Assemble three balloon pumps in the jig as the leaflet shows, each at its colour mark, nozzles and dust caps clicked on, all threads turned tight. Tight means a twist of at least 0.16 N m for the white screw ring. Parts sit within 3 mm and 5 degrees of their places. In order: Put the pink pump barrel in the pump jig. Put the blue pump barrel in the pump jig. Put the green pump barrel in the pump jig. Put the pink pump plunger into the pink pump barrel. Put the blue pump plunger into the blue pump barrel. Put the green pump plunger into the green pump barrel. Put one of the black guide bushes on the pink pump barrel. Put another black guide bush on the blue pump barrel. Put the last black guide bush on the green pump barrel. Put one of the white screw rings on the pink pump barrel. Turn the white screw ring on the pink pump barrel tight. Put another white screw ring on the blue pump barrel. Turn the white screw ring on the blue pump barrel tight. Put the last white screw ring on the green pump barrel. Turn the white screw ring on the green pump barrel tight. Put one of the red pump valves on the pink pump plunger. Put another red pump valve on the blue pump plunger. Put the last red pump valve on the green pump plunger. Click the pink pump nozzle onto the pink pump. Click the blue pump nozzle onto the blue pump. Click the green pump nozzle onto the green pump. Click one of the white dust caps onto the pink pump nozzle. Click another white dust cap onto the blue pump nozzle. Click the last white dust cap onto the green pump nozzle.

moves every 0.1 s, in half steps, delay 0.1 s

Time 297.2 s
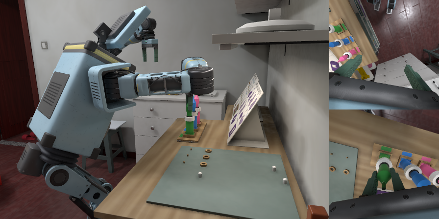C514 R527581569500600501480499598031e533533492 L474523641499600500438500579110e411503669

R500506500
R500502500
R500500500
hold
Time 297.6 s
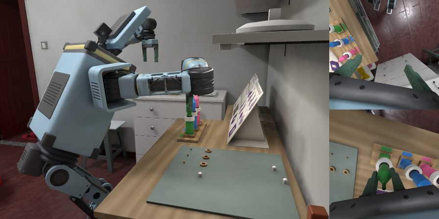C514 R527581569500600500480500598031e533534492 L474523641499600500438500578110e411503669

hold
R499502498498500501515
hold
R500500500
hold
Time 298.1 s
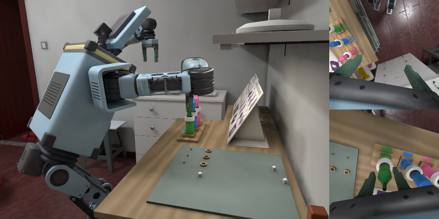C514 R527581569500600500480500598046e533534492 L474523641499600500438500578110e411503669

hold
hold
R500472500
R500444496
R501428480
